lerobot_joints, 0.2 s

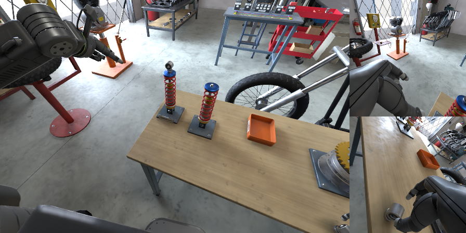R joints 75 114 -114 101 138 -35 -83, 261 -524 67, 0 0 -100, 85 53 0, 27, tips 12 13 104, 13 67 106, 5 37 62, -8 34 55, -18 33 50. L joints 95 76 -73 122 59 -75 111, 538 301 401, 52 -45 -73, -66 -75 0, 43, tips 13 0 104, 13 -75 107, 5 -36 62, -8 -34 55, -18 -33 50. Torso joints 749. Base. Camera 128 15 616, 65 13 -75, 20 -98 0
{"right_j1.pos": 75.1, "right_j2.pos": 114.1, "right_j3.pos": -113.7, "right_j4.pos": 100.9, "right_j5.pos": 138.3, "right_j6.pos": -35.4, "right_j7.pos": -83.4, "right_grip.pos": 33, "right_thumb_x.pos": 12.3, "right_thumb_y.pos": 12.7, "right_thumb_z.pos": 104.5, "right_index_x.pos": 12.6, "right_index_y.pos": 67.0, "right_index_z.pos": 105.8, "right_middle_x.pos": 5.1, "right_middle_y.pos": 36.5, "right_middle_z.pos": 62.2, "right_ring_x.pos": -8.0, "right_ring_y.pos": 33.8, "right_ring_z.pos": 55.1, "right_little_x.pos": -18.0, "right_little_y.pos": 33.1, "right_little_z.pos": 49.6, "left_j1.pos": 94.9, "left_j2.pos": 75.7, "left_j3.pos": -72.7, "left_j4.pos": 122.0, "left_j5.pos": 59.2, "left_j6.pos": -74.7, "left_j7.pos": 111.4, "left_grip.pos": 54, "left_thumb_x.pos": 12.6, "left_thumb_y.pos": 0.4, "left_thumb_z.pos": 104.4, "left_index_x.pos": 13.0, "left_index_y.pos": -75.2, "left_index_z.pos": 107.4, "left_middle_x.pos": 5.2, "left_middle_y.pos": -36.2, "left_middle_z.pos": 61.9, "left_ring_x.pos": -8.4, "left_ring_y.pos": -33.9, "left_ring_z.pos": 55.5, "left_little_x.pos": -18.2, "left_little_y.pos": -33.0, "left_little_z.pos": 49.9, "t1.pos": 748.5, "forward.pos": 0.0, "left.pos": 0.0, "turn_left.pos": 0.0}

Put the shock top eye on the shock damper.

{"right_j1.pos": 78.3, "right_j2.pos": 111.6, "right_j3.pos": -120.0, "right_j4.pos": 98.4, "right_j5.pos": 141.0, "right_j6.pos": -32.9, "right_j7.pos": -87.5, "right_grip.pos": 35, "right_thumb_x.pos": 12.4, "right_thumb_y.pos": 12.4, "right_thumb_z.pos": 104.5, "right_index_x.pos": 12.6, "right_index_y.pos": 66.0, "right_index_z.pos": 105.3, "right_middle_x.pos": 5.1, "right_middle_y.pos": 36.6, "right_middle_z.pos": 62.3, "right_ring_x.pos": -8.1, "right_ring_y.pos": 34.0, "right_ring_z.pos": 54.8, "right_little_x.pos": -17.8, "right_little_y.pos": 33.1, "right_little_z.pos": 49.5, "left_j1.pos": 94.9, "left_j2.pos": 75.8, "left_j3.pos": -72.8, "left_j4.pos": 122.1, "left_j5.pos": 59.2, "left_j6.pos": -74.7, "left_j7.pos": 111.5, "left_grip.pos": 54, "left_thumb_x.pos": 12.4, "left_thumb_y.pos": 0.2, "left_thumb_z.pos": 104.4, "left_index_x.pos": 12.6, "left_index_y.pos": -78.5, "left_index_z.pos": 105.3, "left_middle_x.pos": 5.2, "left_middle_y.pos": -36.1, "left_middle_z.pos": 61.7, "left_ring_x.pos": -8.7, "left_ring_y.pos": -34.0, "left_ring_z.pos": 55.2, "left_little_x.pos": -18.0, "left_little_y.pos": -33.0, "left_little_z.pos": 50.0, "t1.pos": 748.6, "forward.pos": 0.1, "left.pos": -0.1, "turn_left.pos": 0.0}
